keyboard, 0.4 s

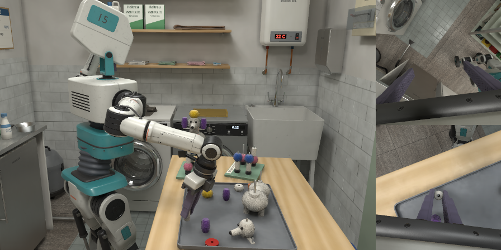R 1 564 996, -29 94 19, 55 0 83, 21. L -484 183 2041, 0 100 0, 68 0 -73, 128. Base. Camera 621, 0 25 97, 100 -1 0

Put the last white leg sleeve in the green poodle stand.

R> d7 r28 w47 i3 e3 j5 x10
